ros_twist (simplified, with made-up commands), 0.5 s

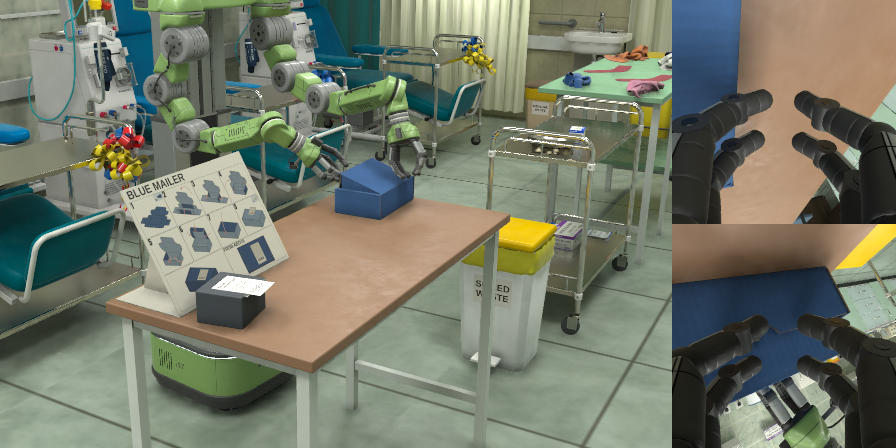R 523 9 98, 54 61 -58, -50 79 36, 20, tips 18 -19 147, 18 18 146, -18 18 147, -18 -27 149. L 734 84 113, 38 -13 -92, 89 33 32, 15, tips 18 15 146, 18 -16 147, -18 -23 148, -18 15 147. Base. Camera 2085 -2026 794, -58 75 -32, 79 61 0

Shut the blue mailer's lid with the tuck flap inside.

right_twist: {linear: {x: 0.027, y: -0.199, z: 0.090}, angular: {x: -0.23, y: 0.46, z: -0.13}}
right_gripper: {position: 0.020}
right_thumb: {thumb_x: 0.000, thumb_y: 0.000, thumb_z: 0.000}
right_index: {index_x: 0.000, index_y: 0.000, index_z: 0.000}
right_middle: {middle_x: 0.000, middle_y: 0.000, middle_z: 0.000}
right_ring: {ring_x: 0.000, ring_y: 0.007, ring_z: -0.002}
left_twist: {linear: {x: -0.140, y: -0.018, z: 0.063}, angular: {x: -0.52, y: 0.34, z: 1.61}}
left_gripper: {position: 0.014}
left_thumb: {thumb_x: 0.000, thumb_y: 0.000, thumb_z: 0.000}
left_index: {index_x: 0.000, index_y: 0.000, index_z: 0.000}
left_middle: {middle_x: 0.000, middle_y: 0.012, middle_z: -0.003}
left_ring: {ring_x: 0.000, ring_y: 0.000, ring_z: 0.000}
cmd_vel: {linear: {x: 0.000, y: 0.000}, angular: {z: 0.000}}
